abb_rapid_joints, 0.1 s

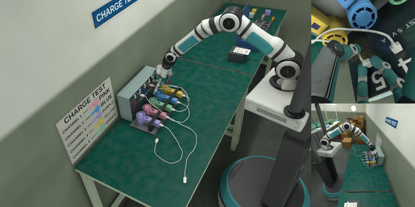R joints -15 51 84 -5 20 11, 761 182 136, 42 8 -90, 89 14 43, 24, tips 0 -20 147, 113 -36 129, 13 15 147, -13 16 147, -113 -37 129. Torso joints 759. Base. Camera -248 1257 1218, 53 -54 -65, -75 -65 -7
MoveAbsJ [-15.1,50.7,83.7,-5.4,20.0,10.6], vmax, fine, tool0;
g_MoveTo 24.3;
Set_thumb [0.0,-19.9,147.2];
Set_index [112.9,-36.5,128.8];
Set_middle [12.6,15.5,146.6];
Set_ring [-13.0,16.0,146.5];
Set_little [-113.0,-36.8,129.0];
Set_torso [758.6];
Set_base [0.0,0.0,0.0];

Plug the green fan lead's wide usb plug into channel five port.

MoveAbsJ [-15.0,50.2,85.3,-5.7,15.8,11.0], vmax, fine, tool0;
g_MoveTo 28.5;
Set_thumb [0.0,-19.9,147.3];
Set_index [112.9,-37.1,128.9];
Set_middle [-13.3,21.2,138.5];
Set_ring [13.0,18.8,138.4];
Set_little [-113.0,-36.8,129.2];
